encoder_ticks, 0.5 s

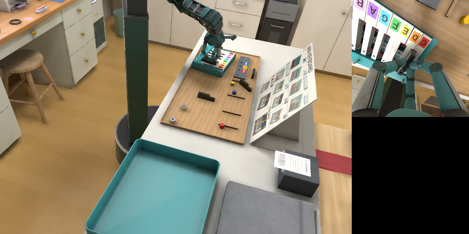R joints 62 -9 98 39 -107 71, 240 -150 855, 1 4 -100, -59 -80 -4, 6, tips 0 -19 152, 6 4 148, -6 4 148. Torso joints 827. Base. Camera -197 -1381 1575, 17 74 -65, 98 -17 7
2752,1950,3168,2492,827,2857,6,0,-19,152,6,4,148,-6,4,148,827,0,0,2048

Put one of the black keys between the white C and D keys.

2752,1954,3128,2486,852,2835,0,0,-1,143,-1,-4,143,2,-4,142,827,0,0,2048
